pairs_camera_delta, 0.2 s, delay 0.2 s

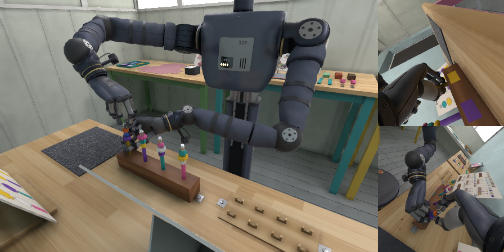R -194 -12 596, 3 92 39, 89 15 -42, 18, tips 15 31 124, 24 63 125, 6 65 126, -10 42 58, -22 41 52. L -190 69 627, -53 61 -59, 83 24 -50, 0, tips 14 -40 124, 24 -53 126, 5 -48 125, -10 -43 56, -22 -42 51. Base. Camera 407, -3 -89 -46

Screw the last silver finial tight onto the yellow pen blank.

R: position x=+2 y=+0 z=+0 rotation rx=-1.0 ry=-39.5 rz=-17.4 grip=+3 thumb thumb_x=+0 thumb_y=-1 thumb_z=+0 index index_x=+0 index_y=+2 index_z=+0 middle middle_x=+0 middle_y=+1 middle_z=+0 ring ring_x=+0 ring_y=-1 ring_z=+6 little little_x=+2 little_y=-2 little_z=+6 | L: position x=+3 y=-3 z=+6 rotation rx=+0.0 ry=+0.4 rz=-0.1 thumb thumb_x=+3 thumb_y=-32 thumb_z=-16 index index_x=-7 index_y=+29 index_z=-17 middle middle_x=+0 middle_y=+7 middle_z=-4 ring ring_x=+0 ring_y=+0 ring_z=+0 little little_x=+1 little_y=+1 little_z=+1 | base forward=+0 left=+0 turn_left=+0.0
